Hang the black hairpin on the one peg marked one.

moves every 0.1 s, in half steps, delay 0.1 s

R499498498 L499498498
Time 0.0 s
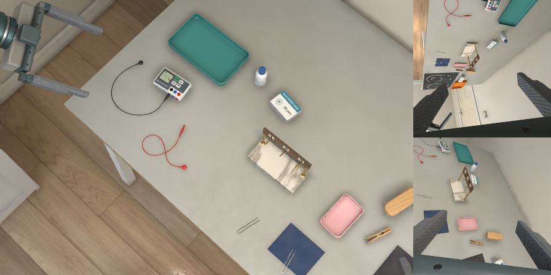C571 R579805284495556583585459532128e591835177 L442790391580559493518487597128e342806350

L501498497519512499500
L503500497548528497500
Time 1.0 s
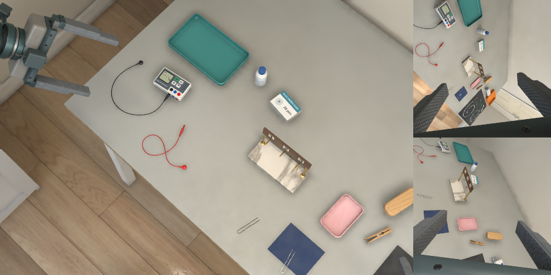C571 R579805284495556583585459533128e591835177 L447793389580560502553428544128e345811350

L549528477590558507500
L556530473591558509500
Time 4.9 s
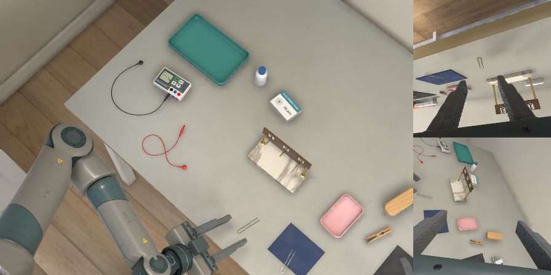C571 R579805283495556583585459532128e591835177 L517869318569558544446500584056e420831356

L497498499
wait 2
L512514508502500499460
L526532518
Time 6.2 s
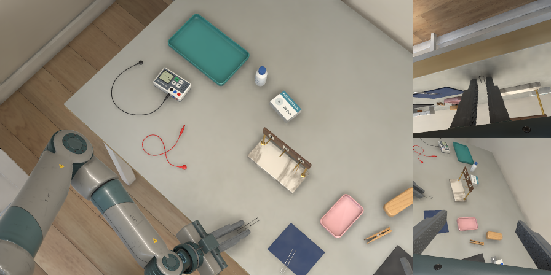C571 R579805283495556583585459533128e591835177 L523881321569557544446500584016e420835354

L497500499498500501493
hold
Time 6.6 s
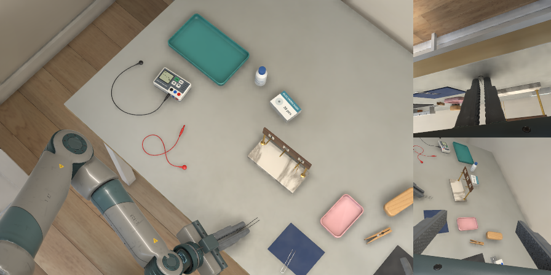C571 R579805283495556583585459532128e591835177 L523881321569557544446500584009e420835354

hold
hold
L498494501
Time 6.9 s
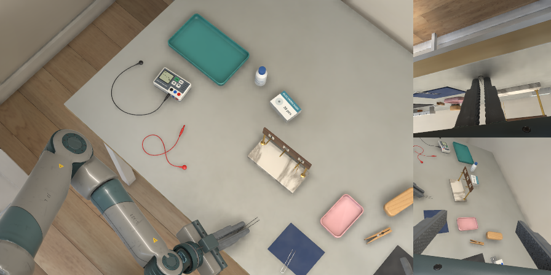C571 R579805283495556583585459532128e591835177 L523881321569557544447500585009e419835354

L498486501
L498470501
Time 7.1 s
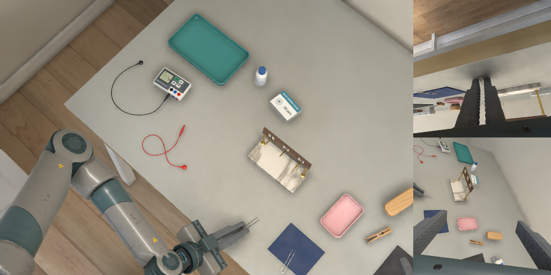C571 R579805283495556583585459532128e591835177 L523881321569557544447500584009e419835354

L497458499497498499500
L496452501486486492500
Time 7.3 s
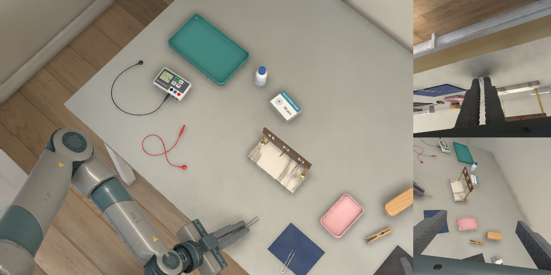C571 R579805284495556583585459533128e591835177 L523879321569557544446500584009e420834354

L496452506469472486500
L495450515455456476500
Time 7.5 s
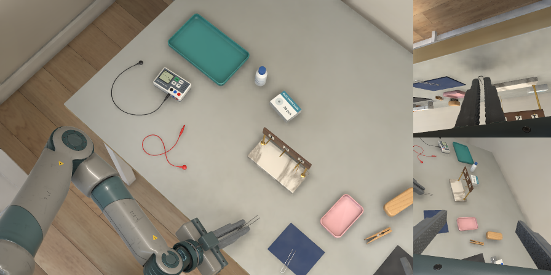C571 R579805283495556583585459532128e591835177 L523875321569558544444504582009e420833355

L492450520445448472500
L491452527439442469500
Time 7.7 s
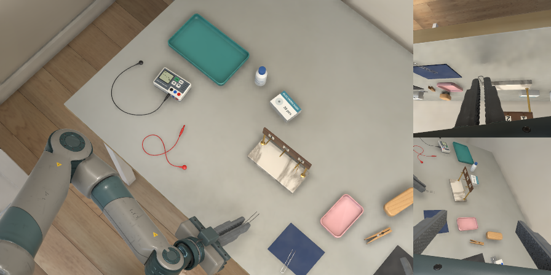C571 R579805283495556583585459533128e591835177 L523871322567560544435519573009e420835354

L491454533437438468500
L493458539436434466500
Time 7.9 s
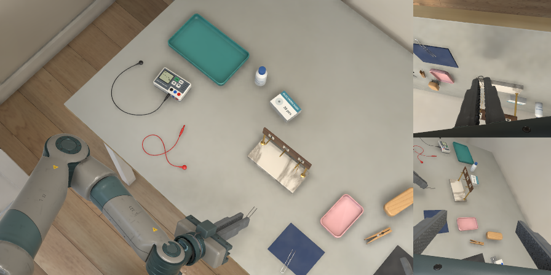C571 R579805283495556583585459533128e591835177 L522867325565562544426536557009e418838352

L493464545436430466500
L494468547438430465500
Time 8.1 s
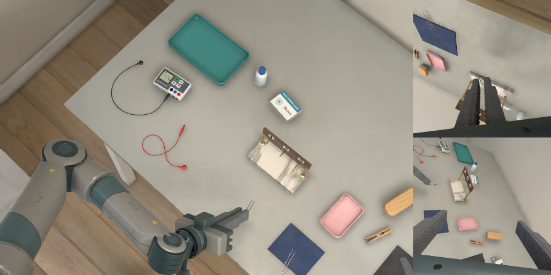C571 R579805283495556583585459533128e591835177 L522864328562565544422552535009e417841350

L495472551440428465500
L497476550442428464500
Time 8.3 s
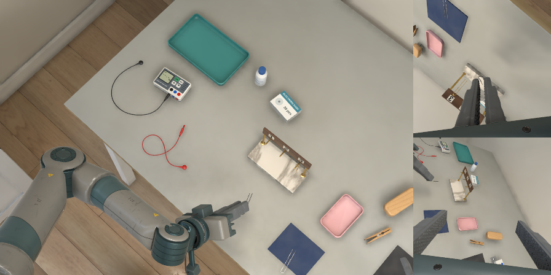C571 R579805283495556583585459533128e591835177 L522861332559567545423563509009e416845347

L499480554442426464500
L499484554444426465500
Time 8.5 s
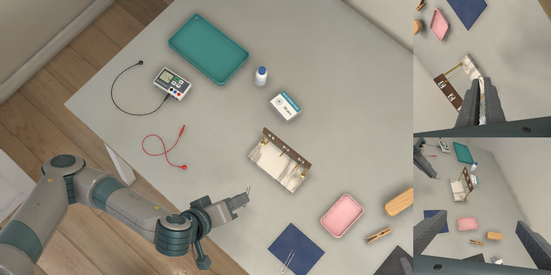C571 R579805283495556583585459533128e591835177 L522860336557569545430569482009e417849344

L501488553444424465500
L502492552447424466500
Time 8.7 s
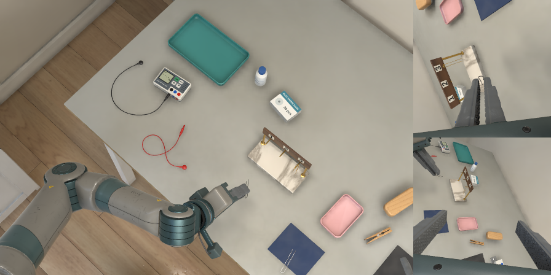C571 R579805283495556583585459533128e591835177 L522858340554571545443570457009e418853340

L504494552449422466500
L506494551451422465500
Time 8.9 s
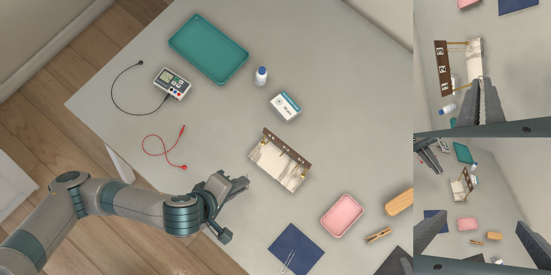C571 R579805283495556583585459532128e591835177 L522858345551573545461566436009e421856336

L507496548451420465500
L510500545453420464500
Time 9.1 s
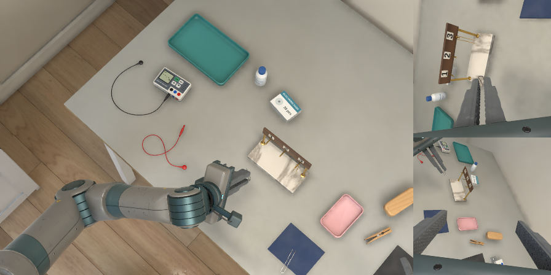C571 R579805283495556583585459532128e591835177 L523858349548575545483558421009e424859332

L511502541453418466500
L514504537456418467500
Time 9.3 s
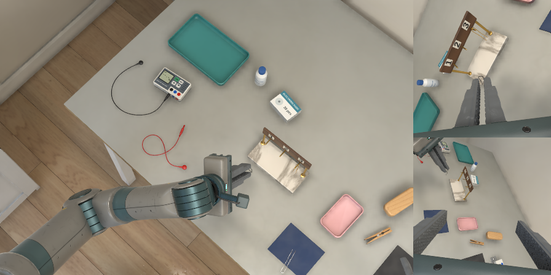C571 R579805283495556583585459532128e591835177 L524858353546577545507547412009e429861327

L516502532458418467500
L516504526461422470500
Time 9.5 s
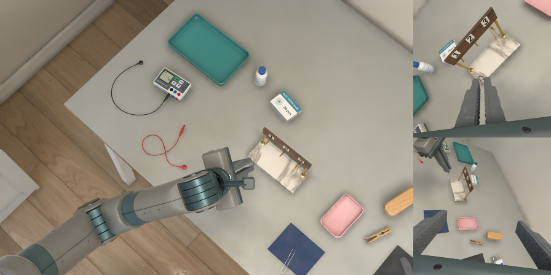C571 R579805283495556583585459532128e591835177 L526858356542579544531533411009e434863321

L516504520466428472500
L514504514472440476500
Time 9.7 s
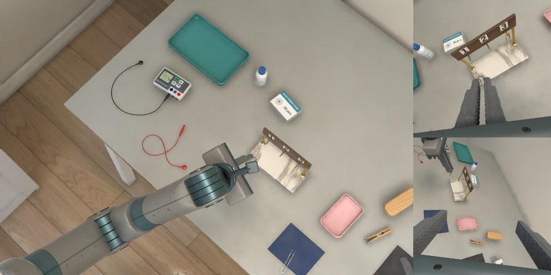C571 R579805283495556583585459532128e591835177 L527859358539581544553520417009e440864316

L510502509480452482500
L506500504489470489500
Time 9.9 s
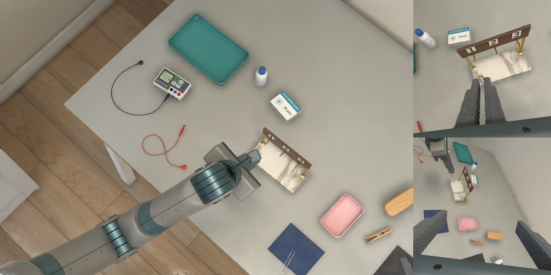C571 R579805283495556583585459532128e591835177 L528859359537582544567509427009e445864312

L501498502
hold
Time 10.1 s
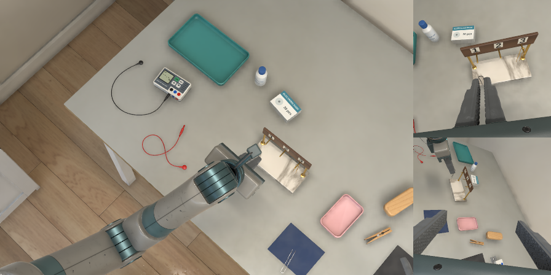C571 R579805283495556583585459532128e591835177 L529859360536582544574505432009e448864309

hold
hold
L503502509
